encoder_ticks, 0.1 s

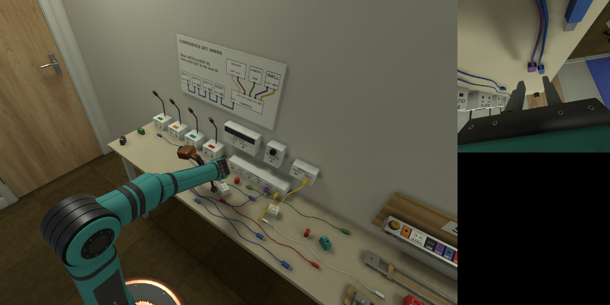R joints -13 2 116 49 74 -115, 569 288 55, -23 69 -68, -95 -32 0, 36. Base. Camera 180 -367 880, 53 54 -65, 74 -67 5
1896,2074,3370,2608,2892,740,36,0,0,2048

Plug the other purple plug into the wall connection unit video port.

1893,2066,3379,2617,2871,758,32,0,0,2048
